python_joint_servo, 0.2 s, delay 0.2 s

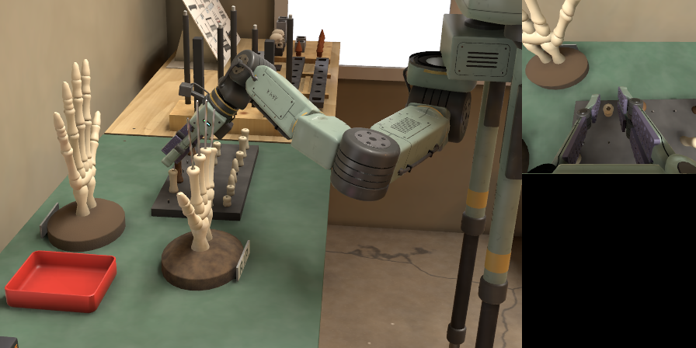R joints -72 92 77 129 117 76 -60, 754 55 902, 67 1 -74, 1 -100 0, 29. Torso joints 588. Base. Camera 386 1456 1491, 12 -91 -40, -99 -14 1
arm.servo_j([-1.263, 1.597, 1.351, 2.247, 2.037, 1.328, -1.044])
arm.gripper.move(0.029)
torso.move(0.588)
base.move(0.000, 0.000, 0.000)

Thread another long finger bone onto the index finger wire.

arm.servo_j([-1.271, 1.575, 1.386, 2.257, 2.074, 1.314, -1.051])
